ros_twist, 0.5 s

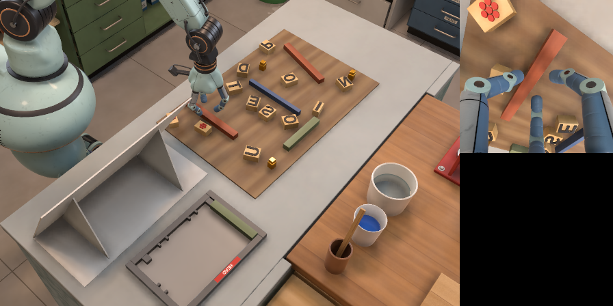R 180 -432 46, -1 0 -100, 100 -7 -1, 40, tips 0 -28 147, 24 14 147, -24 15 147. Base. Camera -570 -1103 1116, 49 38 -79, 62 -78 1

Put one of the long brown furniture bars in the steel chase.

twist: {linear: {x: 0.000, y: -0.001, z: -0.031}, angular: {x: 0.00, y: 0.00, z: 0.00}}
gripper: {position: 0.040}
thumb: {thumb_x: 0.000, thumb_y: 0.000, thumb_z: 0.000}
index: {index_x: 0.000, index_y: 0.000, index_z: 0.000}
middle: {middle_x: 0.000, middle_y: 0.000, middle_z: 0.000}
cmd_vel: {linear: {x: 0.000, y: 0.000}, angular: {z: 0.000}}
